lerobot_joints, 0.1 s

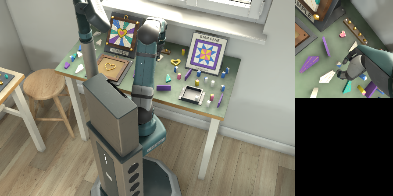R joints -39 24 101 55 8, 400 300 837, -51 -31 -80, 68 41 -60, 7, tips 16 26 122, 19 57 108, 6 40 64. Torso joints 468. Base. Camera -520 -737 2108, 42 51 -75, 76 -64 0
{"j1.pos": -38.9, "j2.pos": 24.3, "j3.pos": 100.9, "j4.pos": 54.8, "j5.pos": 7.6, "grip.pos": 8, "thumb_x.pos": 16.1, "thumb_y.pos": 26.4, "thumb_z.pos": 121.9, "index_x.pos": 18.7, "index_y.pos": 57.0, "index_z.pos": 107.9, "middle_x.pos": 5.6, "middle_y.pos": 40.4, "middle_z.pos": 63.9, "t1.pos": 468.0, "forward.pos": 0.0, "left.pos": 0.0, "turn_left.pos": 0.0}

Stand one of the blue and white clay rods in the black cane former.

{"j1.pos": -38.9, "j2.pos": 24.3, "j3.pos": 100.9, "j4.pos": 54.8, "j5.pos": 7.6, "grip.pos": 12, "thumb_x.pos": 15.3, "thumb_y.pos": 22.9, "thumb_z.pos": 124.1, "index_x.pos": 18.6, "index_y.pos": 57.1, "index_z.pos": 108.0, "middle_x.pos": 5.4, "middle_y.pos": 41.0, "middle_z.pos": 64.6, "t1.pos": 468.0, "forward.pos": 0.0, "left.pos": 0.0, "turn_left.pos": 0.0}
